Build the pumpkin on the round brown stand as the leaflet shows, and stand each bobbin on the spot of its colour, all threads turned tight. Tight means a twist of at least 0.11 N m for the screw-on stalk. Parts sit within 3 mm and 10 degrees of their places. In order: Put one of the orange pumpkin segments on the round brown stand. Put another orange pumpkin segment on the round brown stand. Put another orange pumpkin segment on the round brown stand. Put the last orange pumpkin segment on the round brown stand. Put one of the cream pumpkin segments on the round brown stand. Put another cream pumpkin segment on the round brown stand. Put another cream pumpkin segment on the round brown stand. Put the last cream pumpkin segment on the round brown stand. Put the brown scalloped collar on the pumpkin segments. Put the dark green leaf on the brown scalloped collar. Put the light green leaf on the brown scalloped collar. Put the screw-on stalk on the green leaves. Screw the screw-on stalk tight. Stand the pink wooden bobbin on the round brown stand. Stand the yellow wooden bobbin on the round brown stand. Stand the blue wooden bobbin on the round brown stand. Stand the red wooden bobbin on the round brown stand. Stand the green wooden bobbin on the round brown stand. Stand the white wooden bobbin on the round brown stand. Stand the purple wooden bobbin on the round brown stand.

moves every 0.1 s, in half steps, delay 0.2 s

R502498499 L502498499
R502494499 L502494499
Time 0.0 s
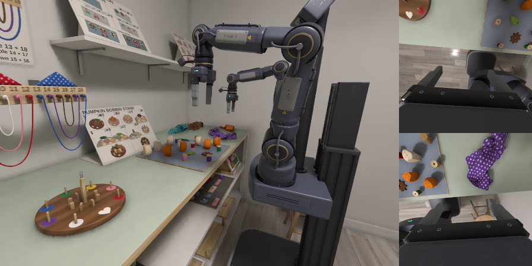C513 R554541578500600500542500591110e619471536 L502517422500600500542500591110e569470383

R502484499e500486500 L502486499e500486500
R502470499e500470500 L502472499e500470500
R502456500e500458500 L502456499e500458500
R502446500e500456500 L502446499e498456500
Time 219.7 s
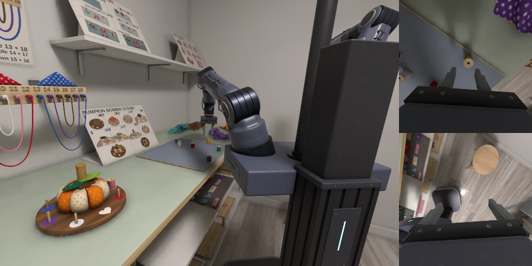C513 R666507517500600500599500512110e664437439 L515580559500600499600500509044e508489488

hold
L498518500
L498536500
L499550498
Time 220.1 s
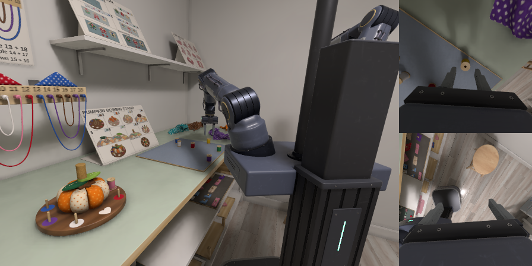C513 R666507516500600500599500512110e664437439 L516580561500600500600500509044e509490489

L498546500
L500542498
L500532498
L500518498
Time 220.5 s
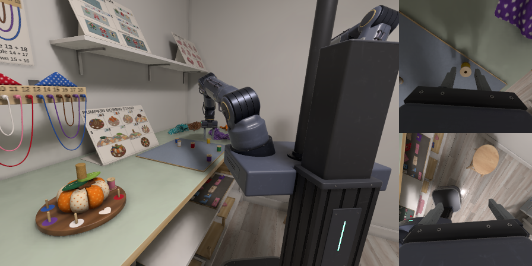C513 R666507517500600500599500512110e664437439 L516588561500600500600500509044e510495491

hold
hold
hold
hold
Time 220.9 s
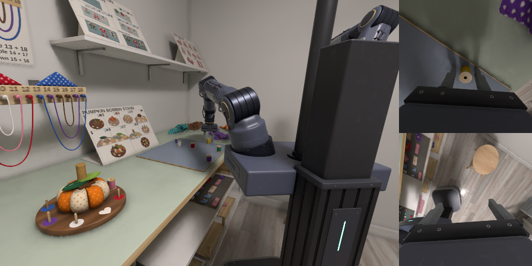C513 R666507517500600500599500512110e664437439 L516593561500600500600500509044e510498491

L499498498500500500460
L499498498500500500460
L500498498500500500460
L500498498500500500462
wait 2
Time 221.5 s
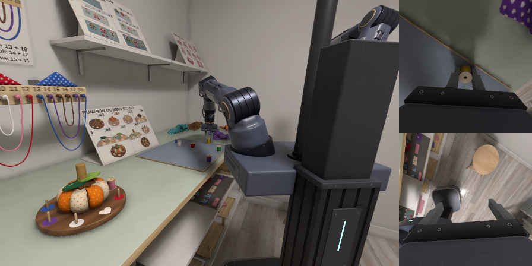C513 R666507517500600500599500512110e664437439 L516593561500600500600500509027e510498491

L499494496
L491472485e482480489
L480448470
L462442445
L447452423
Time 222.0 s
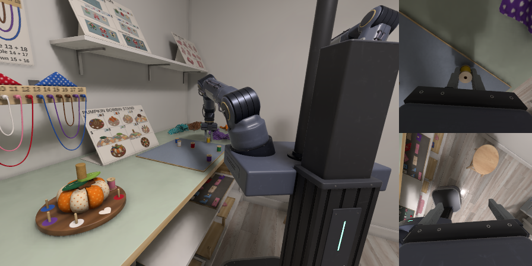C513 R666507517500600500599500512110e664437439 L515590560500600500600500509027e509496491

L438470409
L435480404
L435488404
L433492403
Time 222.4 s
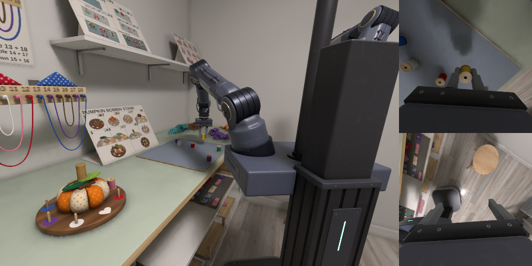C513 R666507516500600500599500512110e664437439 L504581544500600500600500509027e498481480

L435496406
L433498403
L435498404
L435498404
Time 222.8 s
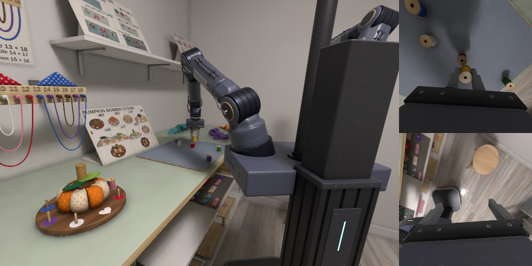C513 R666507516500600500599500512110e664437439 L490580525500600500600500509027e489470467

L435498404
L435498404
L435498404
L435498404
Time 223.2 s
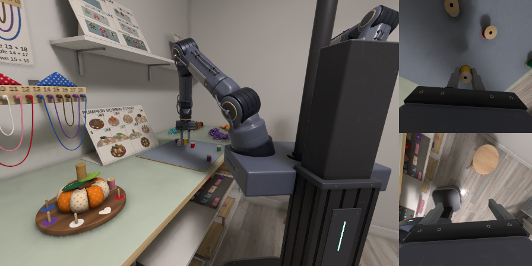C513 R666507516500600500599500512110e664437439 L477580505500600500600500509027e483464454

L433498403e477486433
L433498403e479488433
L433498403e483490436
L435498404
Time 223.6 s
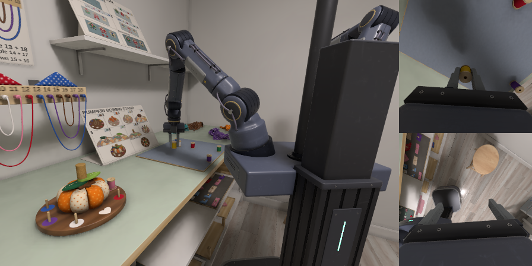C513 R666507516500600500599500512110e664437439 L463580486500600500600500509027e478460441

L435498404
L434498401
L435498404
L434496401
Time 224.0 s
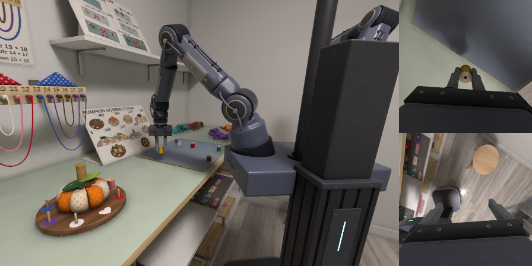C513 R666507516500600500599500512110e664437439 L450580467500600500600500509027e475458428

L435496404
L433498403
L435500406
L436498402
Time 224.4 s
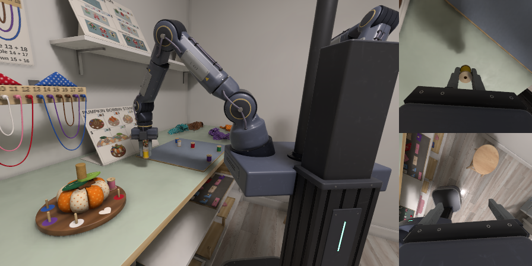C513 R666507516500600500599500512110e664437439 L436579447500600500600500509027e473458418

L436496402500500502500
L435498404
L437498406
L435498404e483530451
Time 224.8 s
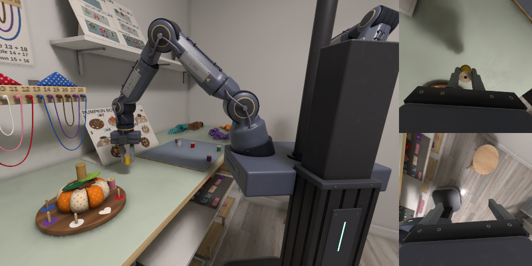C513 R666507516500600500599500512110e664437439 L423579428500600500600500509026e471461408

L437498404
L440498407
L449498424
L462498445
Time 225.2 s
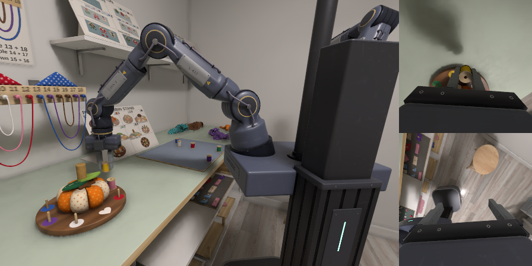C513 R666507516500600500599500512110e664437439 L409579408500600500600500509027e467467399

L481498469
L495498488
hold
hold
